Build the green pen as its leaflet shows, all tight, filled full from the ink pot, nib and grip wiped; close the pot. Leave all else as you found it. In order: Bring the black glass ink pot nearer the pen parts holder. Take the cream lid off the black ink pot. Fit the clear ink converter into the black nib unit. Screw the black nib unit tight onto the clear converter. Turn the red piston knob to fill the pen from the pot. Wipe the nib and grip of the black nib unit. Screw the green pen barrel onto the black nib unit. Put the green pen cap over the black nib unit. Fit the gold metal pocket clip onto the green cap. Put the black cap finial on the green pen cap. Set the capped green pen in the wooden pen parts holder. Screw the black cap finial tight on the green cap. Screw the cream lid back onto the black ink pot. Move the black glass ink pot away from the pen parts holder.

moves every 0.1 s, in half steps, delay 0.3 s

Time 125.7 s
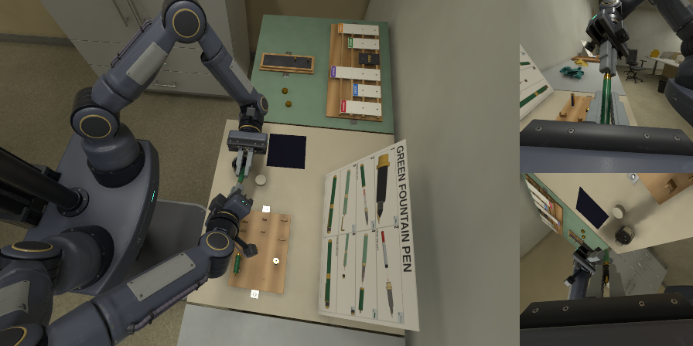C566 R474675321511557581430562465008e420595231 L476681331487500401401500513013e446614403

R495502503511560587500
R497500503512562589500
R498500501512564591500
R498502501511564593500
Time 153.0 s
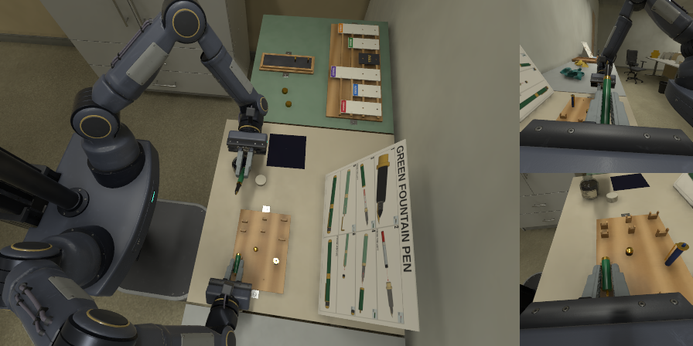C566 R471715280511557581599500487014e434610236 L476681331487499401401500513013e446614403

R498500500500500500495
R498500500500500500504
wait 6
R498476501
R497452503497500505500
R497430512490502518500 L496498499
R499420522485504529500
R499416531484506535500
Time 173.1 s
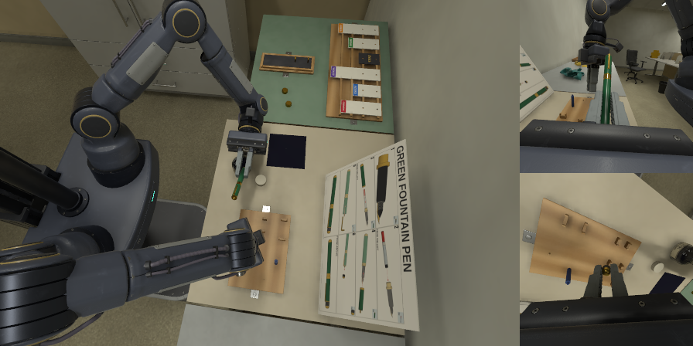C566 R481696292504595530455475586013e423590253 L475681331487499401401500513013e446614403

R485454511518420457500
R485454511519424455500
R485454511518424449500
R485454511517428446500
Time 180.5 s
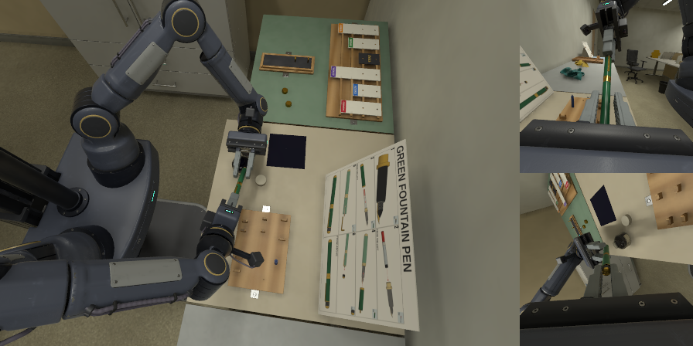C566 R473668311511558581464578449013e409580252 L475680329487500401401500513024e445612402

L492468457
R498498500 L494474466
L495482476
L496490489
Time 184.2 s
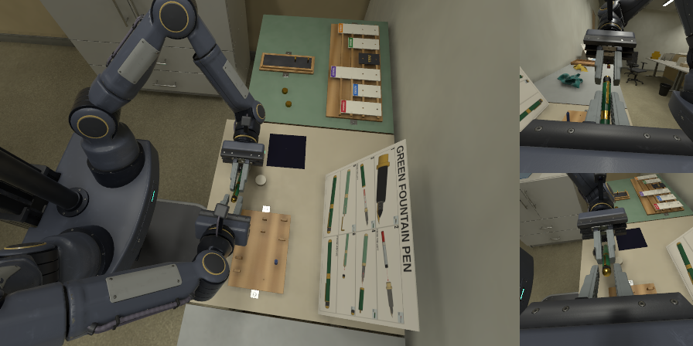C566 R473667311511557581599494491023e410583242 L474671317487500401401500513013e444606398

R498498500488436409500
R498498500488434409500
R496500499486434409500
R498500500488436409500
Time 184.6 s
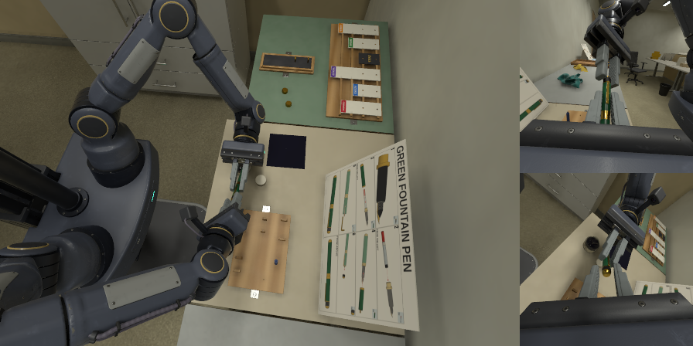C566 R473667311511558581569437535023e410585237 L474671317487500401401500513013e444606398

R496500499488436409500
R498498500488436409500
R498498500488436409500
R498498500488436409500
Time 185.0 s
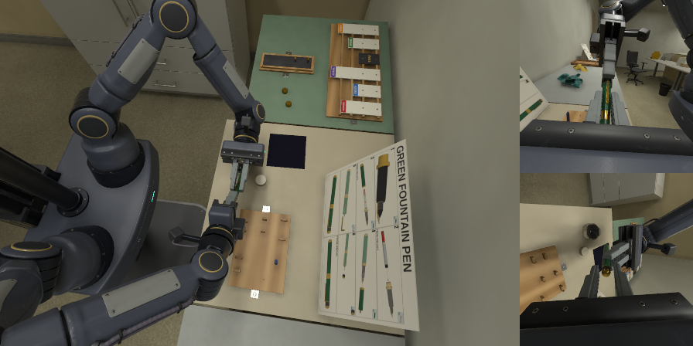C566 R473667311511557581495419558023e411588231 L474671317487500401401500513013e444606398

R498498500486436409500
R498498500489442417500
R498500500492462445500
hold
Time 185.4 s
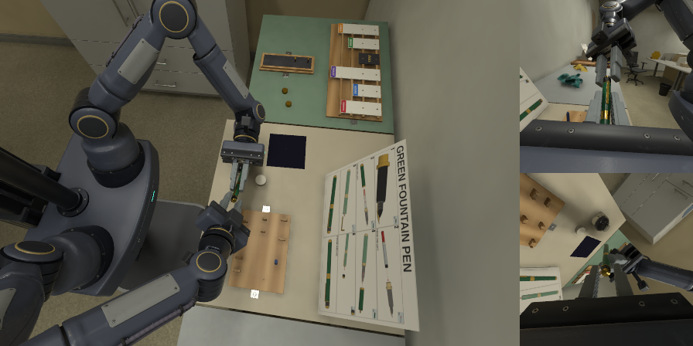C566 R473667311511557581418458540023e412594224 L474671317487500401401500513013e444606398

hold
R498498500500500500487
hold
hold
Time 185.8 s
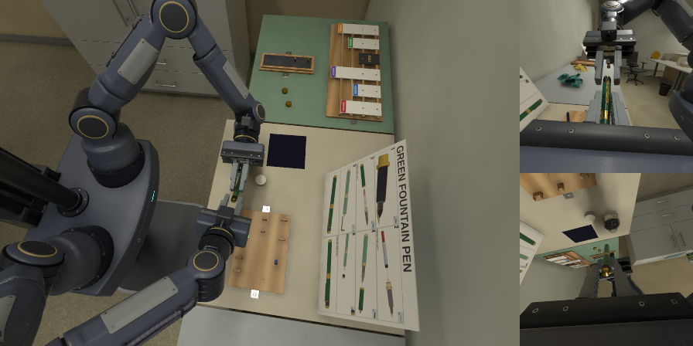C566 R473667311511557581403489521023e412596221 L474671317487500401401500513013e444606398

hold
hold
hold
R496498499501504506496
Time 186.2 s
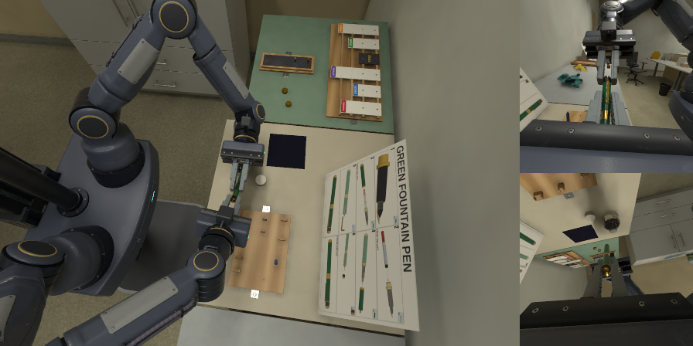C566 R473667311511558581403490521013e412596221 L474671317487500401401500513013e444606398

R496498499505526538500
R496500501510550570500
R498498501513562587500
R498498501512564591500
R498498500512562589500
R496498499514564591500
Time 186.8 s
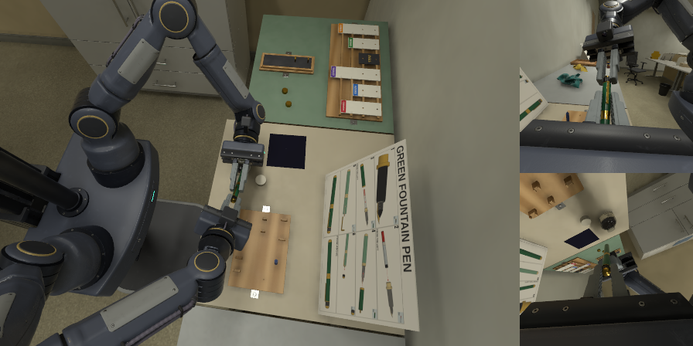C566 R473667311511557581420457542013e411592225 L474671317487500401401500513013e444606398

R496498499514564591500
R496498501514564590500
R498498501514564591500
R498498501514564590500
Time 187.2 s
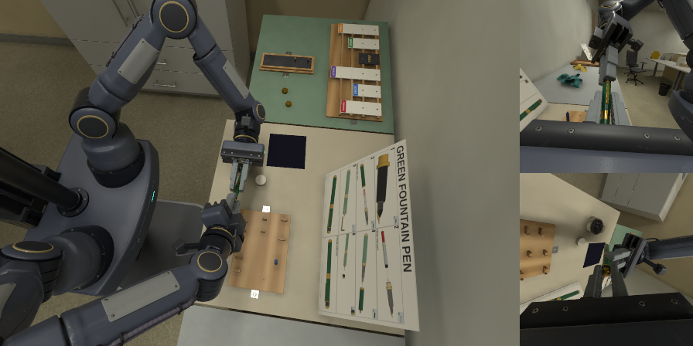C566 R473667311511558581477422559013e411589230 L474671317487500401401500513013e444606398

R498498501514564591500
R496498499514564591500
R496498499514564591500
R498498500512564589500 L498500500
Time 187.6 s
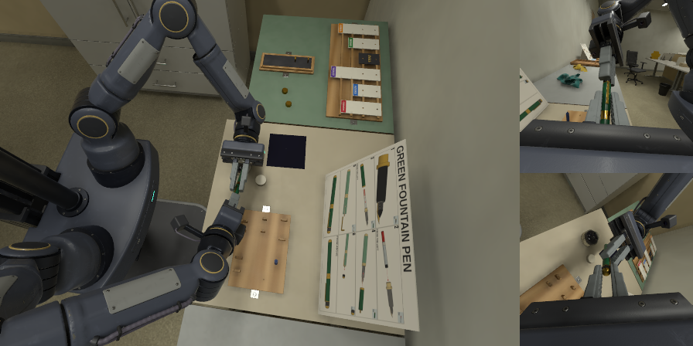C566 R473667311511558581554428544013e410586236 L474671317487500401401500513013e444606398

R498498501514564591500
R498498501514564590500
R498498500512564589500
R498498500512566591500
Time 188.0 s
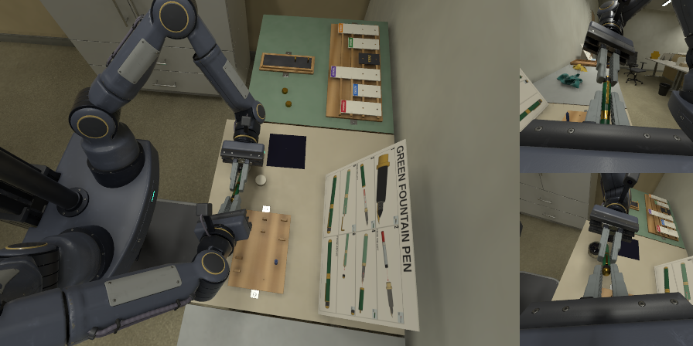C566 R473667311511558581599487496013e410583242 L474671317487500401401500513013e444606398

R498498500512564589500
R498498500512564589500
R498498500512564589500
R498498500514566591500
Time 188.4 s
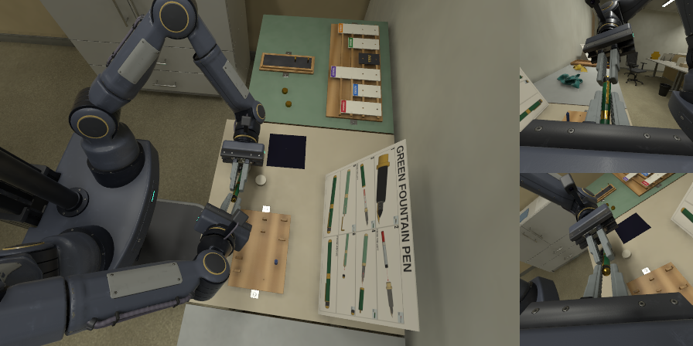C566 R473668311511558581574550455013e410582247 L474671317487499401401500513013e444606398

R498498500514566591500
R498498500511558583500
R498498500506538553500
hold
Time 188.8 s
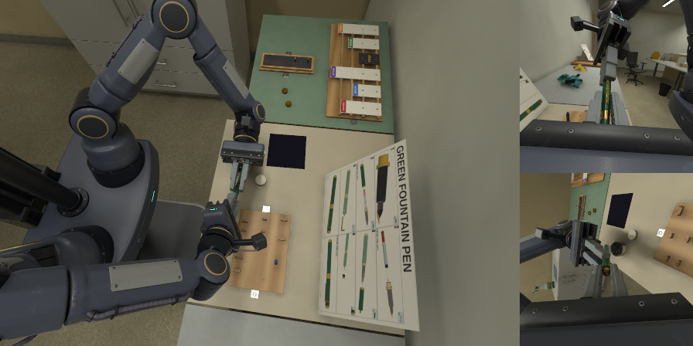C566 R473668311511557581502582442013e410581251 L474671317487500401401500513013e444606398

R498498500501502502500
hold
hold
R498498500500500500510
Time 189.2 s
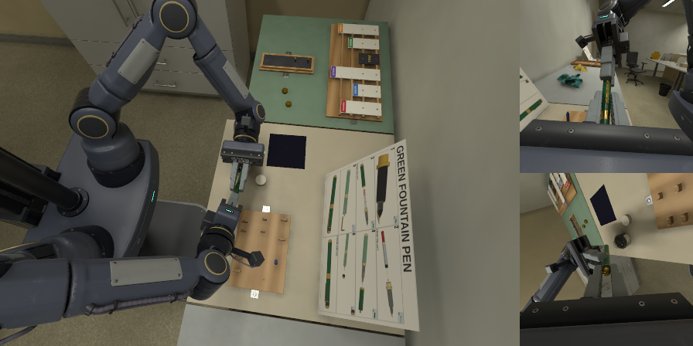C566 R473667311511558581464578449013e410580253 L474671317487499401401500513013e444606398

R498498500500500500509
hold
hold
R497498497499496494500
R496498499495474462500
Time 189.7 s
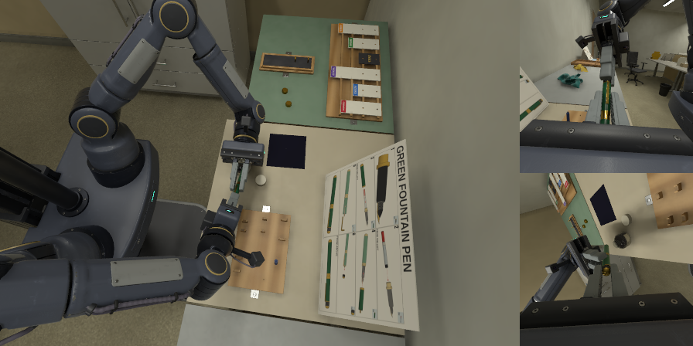C566 R473667311511558581464578449023e410580253 L474671317487500401401500513013e444606398

R498500500490450430500
R498500500489440415500
R499500498488436411500
R499498498488436409500
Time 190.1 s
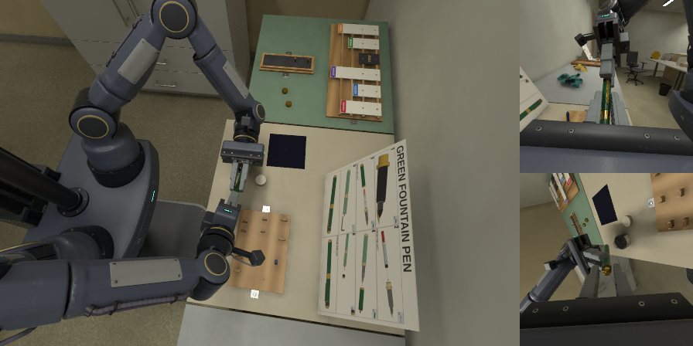C566 R473667311511558581477581446022e409580252 L474671317487500401401500513013e444606398

R498498500489434407500e502506484
R498498500488436409500
R498498500488436409500
R496498499488436411500
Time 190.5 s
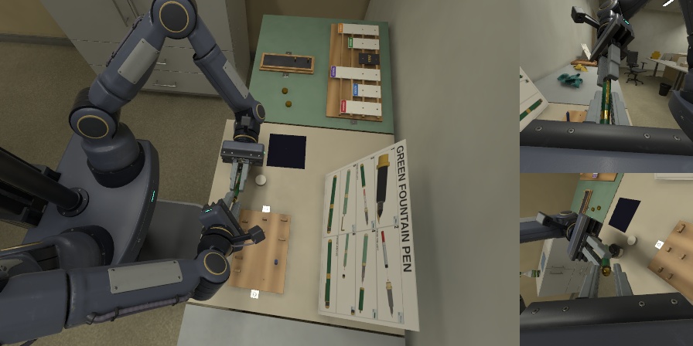C566 R473667311511558581552566446022e410582247 L474671317487500401401500513013e444606398

R496500499488436409500
R498498500488436409500
R498498500488436409500
R498498500487436407500
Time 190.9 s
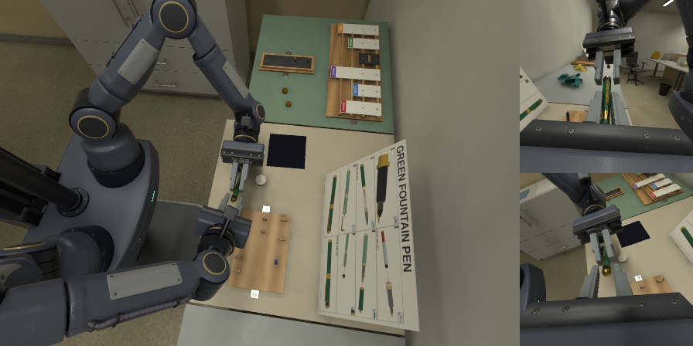C566 R473667311511558581597511479022e410583244 L474671317487500401401500513013e443606398

R498500500488436409500
R498500500488436411500
R498500500486436409500
R496498499486436409500
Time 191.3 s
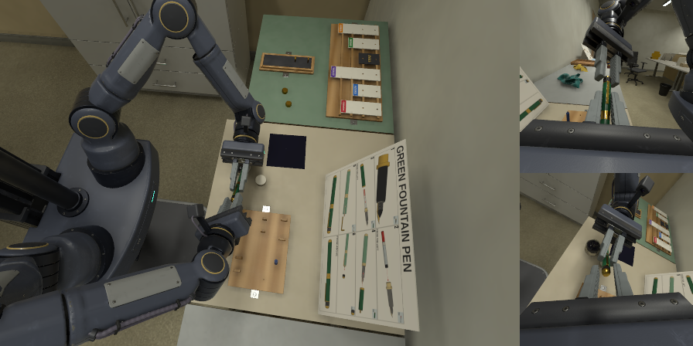C566 R473667311511557581582448525022e410585238 L474671317487500401401500513013e444606398

R496498499488436411500
R498498500488436411500
R498498500488436409500
R498498500488436411500
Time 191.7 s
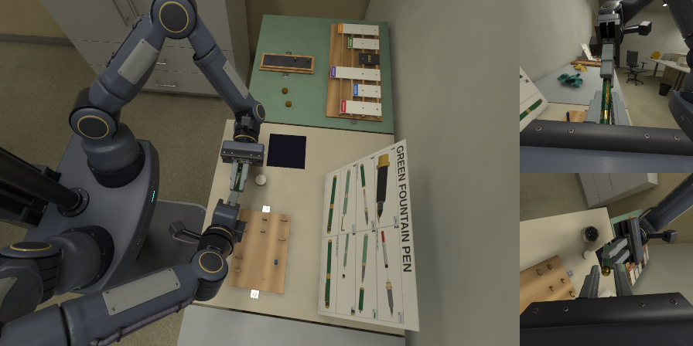C566 R473667311511558581505418557022e411588232 L474671317487500401401500513013e444606398

R498500500486436409500
R498500500488436409500
R496498499489440415500
R498498500492462447500
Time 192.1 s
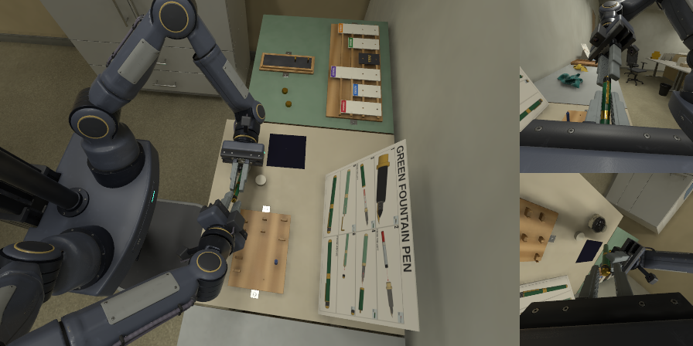C566 R473667311511557581432445548022e411592226 L474671317487500401401500513013e444606398

R498498500497486479500
R498498501501498496500
R498498500500500500487
hold
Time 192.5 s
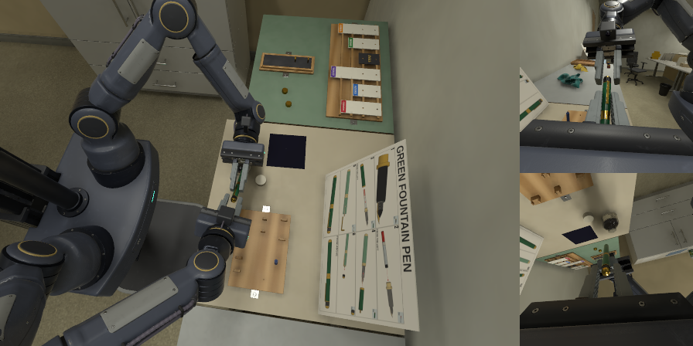C566 R473667311511558581403489521022e412595222 L474671317487500401401500513013e444606398

hold
hold
R498500500501504506500
R498500500506526536500
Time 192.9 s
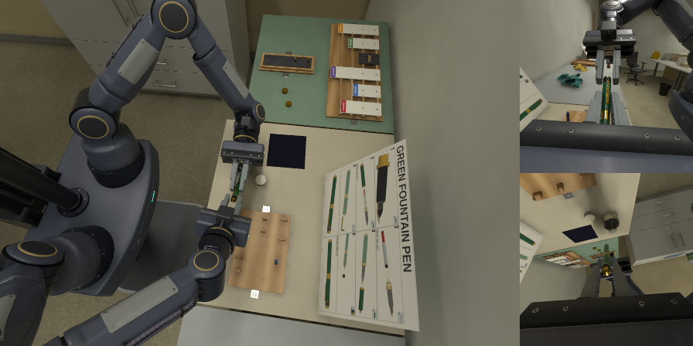C566 R473667311511558581403489521014e412595222 L474671317487500401401500513013e444606398

R498500501510550570500
R496498501511562587500
R498498501512564589500
R498498501512564589500
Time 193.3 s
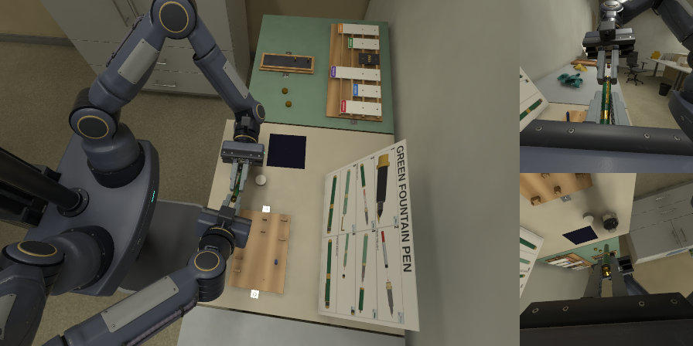C566 R473668311511557581409472532013e412594224 L474672317487500401401500513013e443606398

R498500500514564590500
R498498500512562589500
R496498499512564589500
R496498501512564589500
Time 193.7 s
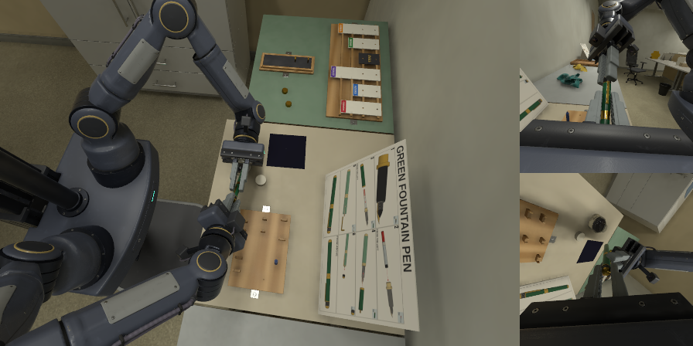C566 R473667311511558581467425558013e411589230 L474671317487500401401500513013e444606398

R498500501514564590500
R498498501514564591500
R498498501514564591500
R498498501514566591500
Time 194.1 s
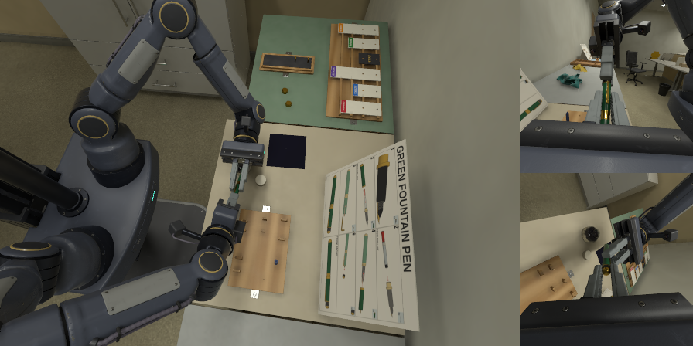C566 R473667311511558581535422551013e410586235 L473671317487500401401500513013e444606398

R498498501514564591500
R498498500513562587500
R498498500513564587500
R498498501514566591500
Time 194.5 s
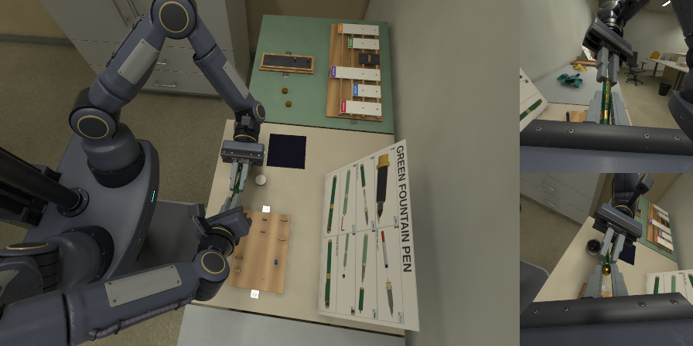C566 R473668311511558581596472507013e410584241 L474671317487500401401500513013e444606398

R498498501514566591500
R498498500512564589500
R498498500512564589500
R498498500512564589500
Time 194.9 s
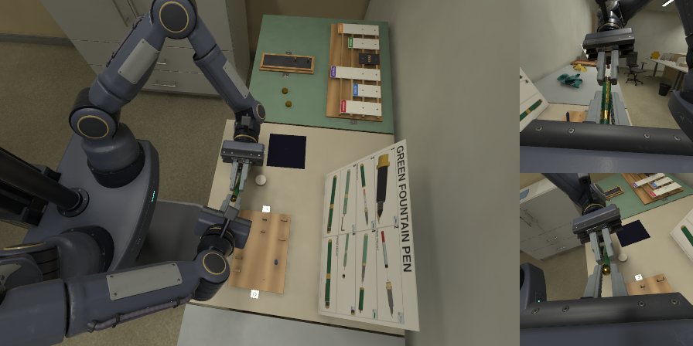C566 R473668311511558581591528468013e410583245 L474671317487500401401500513013e444606398

R498498500512564589500
R498498500512564589500
R500498500511560583500
R500498500508538553500
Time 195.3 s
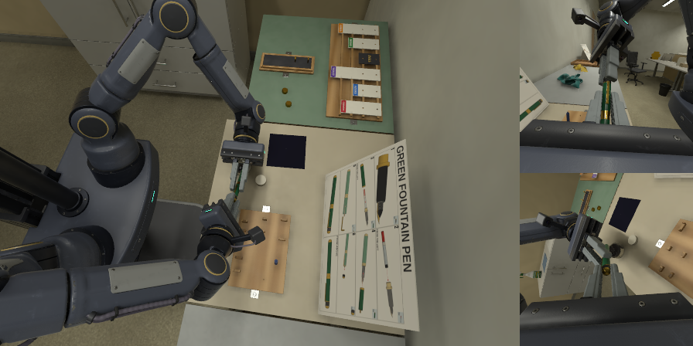C566 R473668311511557581532575443013e410581249 L474671317487500401401500513013e444606398

hold
R498498500
hold
R498498500500502500510
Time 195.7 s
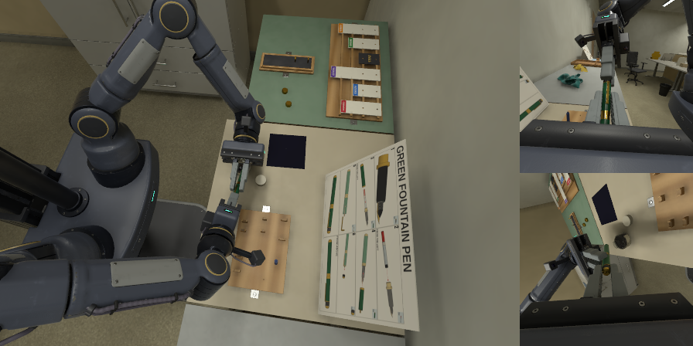C566 R473667311510557581466579449013e410581253 L474671317487500401401500513013e444606398

R498498500500502500509
hold
hold
hold
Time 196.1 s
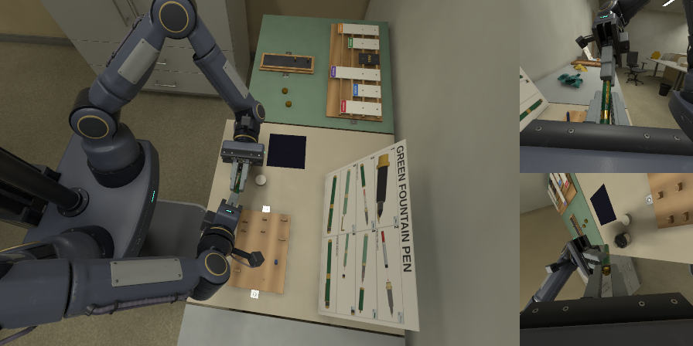C566 R473667311511557581464578449013e410581253 L474671317487500401401500513013e444606398

R498500500
R498500500499494494500
R498500500494474464500
R498498500490452430500e502502492
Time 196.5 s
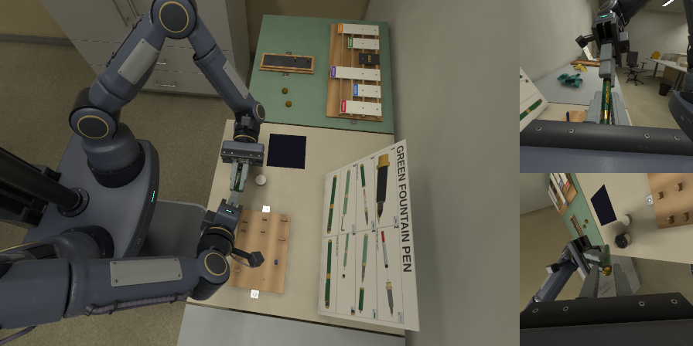C566 R473667311511557581464578450022e410580253 L474671317487500401401500513013e444606398

R497498497488438411500
R496498499488436409500
R498500500488434409500
R498500500488436411500
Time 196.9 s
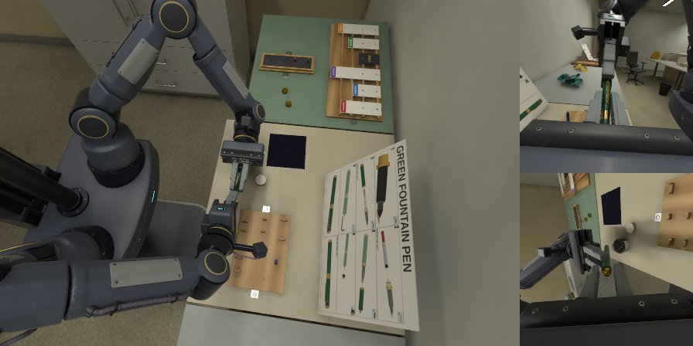C566 R473667311511558581514580441022e410581251 L474671317487500401401500513013e444606398

R499500498487436407500
R499498498488436409500
R496498499488434409500
R498498500488436409500
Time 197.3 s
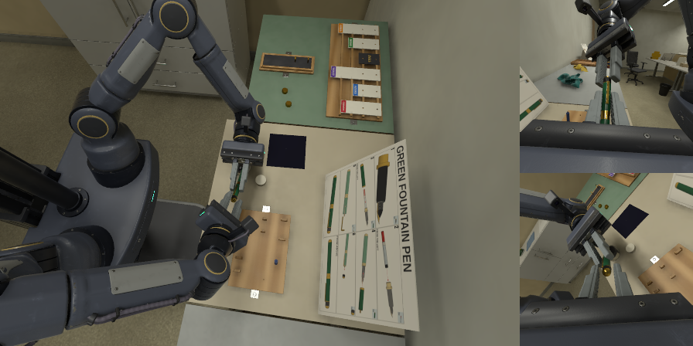C566 R473668311511557581575549455022e410582247 L474671317487500401401500513013e444606398

R498498500488436409500
R498498500488436411500
R498498500488436409500
R498498500486436409500
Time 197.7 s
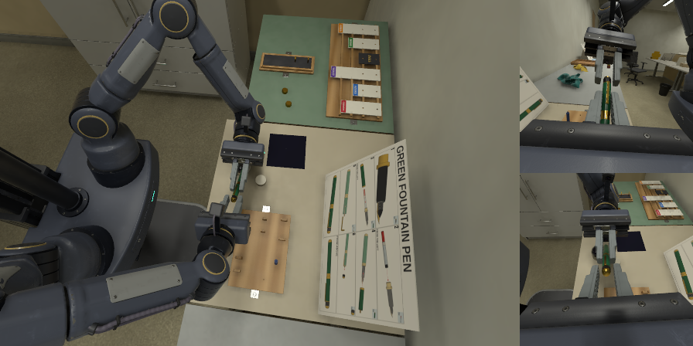C566 R473668311511557581599485497022e410583242 L474671317487500401401500513013e444606398

R496500499488436409500
R498500500488436411500
R498500500488436409500
R498498500488436409500
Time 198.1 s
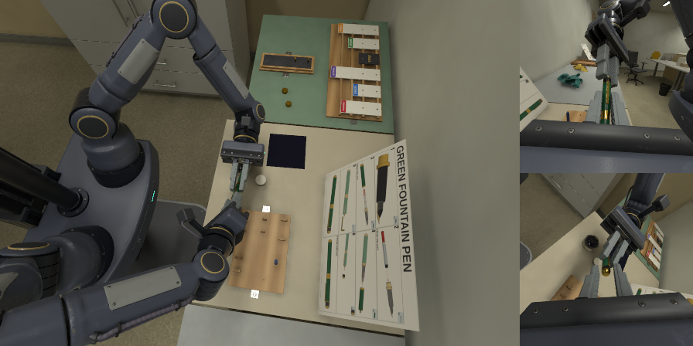C566 R473667311511558581561432540022e410585237 L474671317487500401401500513013e444606398

R496498499486436409500
R498498500486436409500
R498498501488436411500
R498500500488436409500
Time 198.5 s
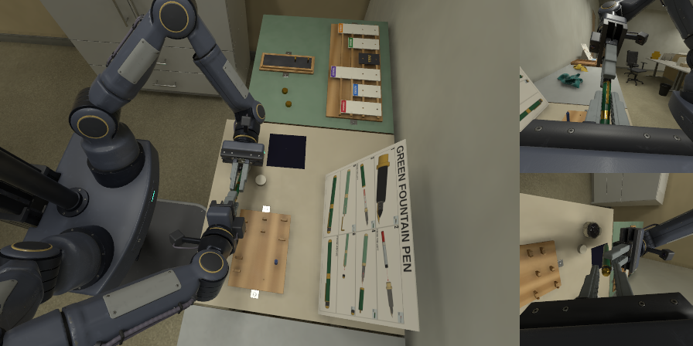C566 R473668311511557581485420558022e411588232 L474671317487500401401500513013e444606398

R498498500488436409500
R496498499489440413500e504520476
R498498500492462445500
hold
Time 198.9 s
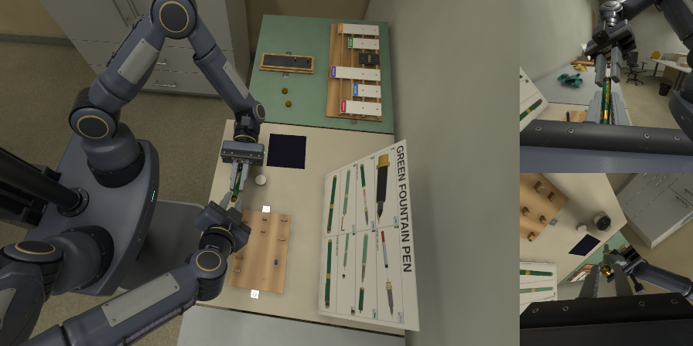C566 R473668311511557581419458540022e412592226 L474671317487500401401500513013e444606398

hold
R498500500500500500487
hold
hold
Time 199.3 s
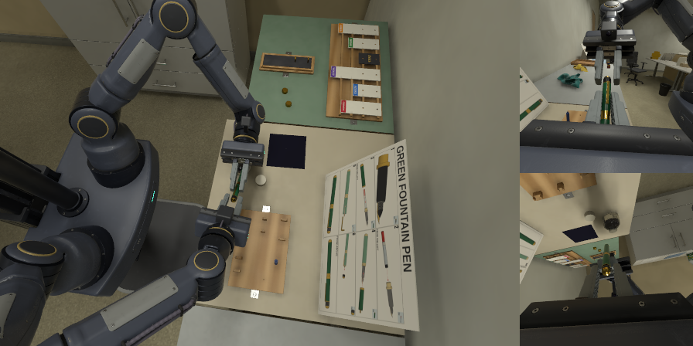C566 R473667311511557581403489521022e412595223 L474671317487500401401500513013e444606398

hold
R498498500501504506500
R498498500505526538500
R498498500510550570500
R498498501513562587500
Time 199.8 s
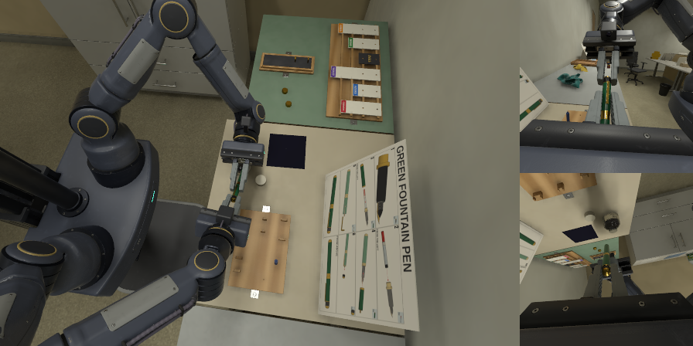C566 R473668311511557581403489521013e412594223 L474671317487500401401500513013e444606398

R496498501512564591500
R498498500512562589500
R498498500514564590500
R498498500514564590500
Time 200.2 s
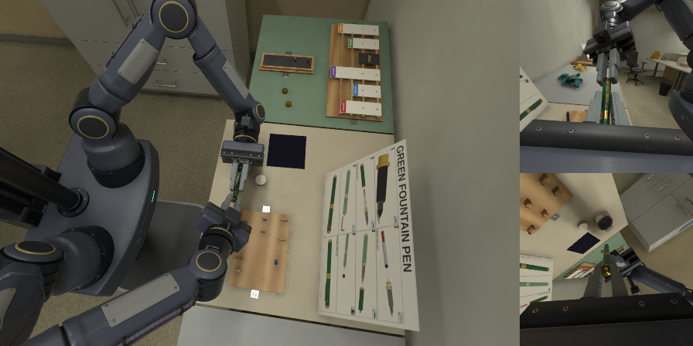C566 R473668311511557581426450545013e411592227 L474671317487500401401500513013e443606398

R498498500512564591500
R498498501512564591500
R498498501514566591500
R496498499514564588500
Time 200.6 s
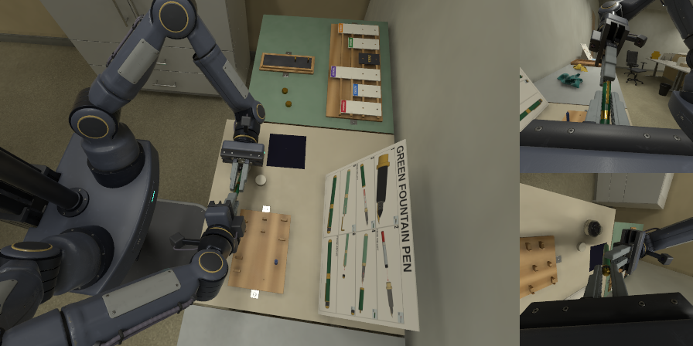C566 R473668311511557581497419558013e411588233 L474671317487500401401500513013e443606398

R496498499514564590500
R498498500512562589500
R498498500514564591500
R498498500514566591500
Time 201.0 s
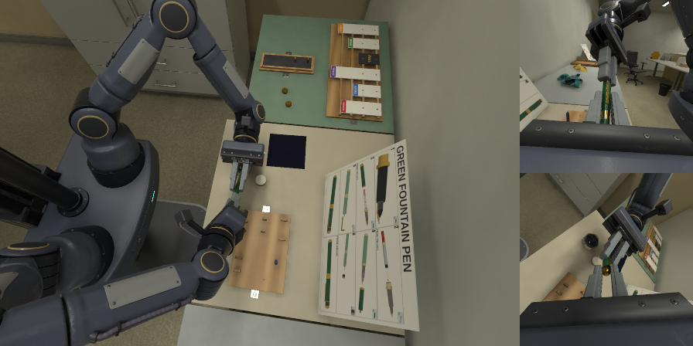C566 R473668311511558581570438535013e410585238 L474671317487500401401500513013e444606398

R498498500512564589500
R498498500512564591500
R498498500514564591500
R498498500514566591500
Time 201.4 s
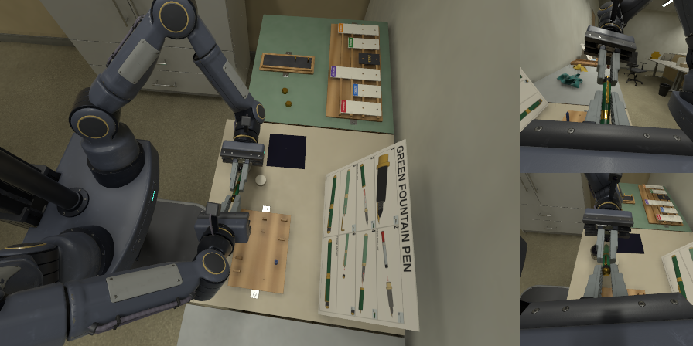C566 R473668311511557581599503484013e410583244 L474671317487500401401500513013e444606398

R498498500512564589500
R498498500512564591500
R498498500514566591500
R498498500512564589500
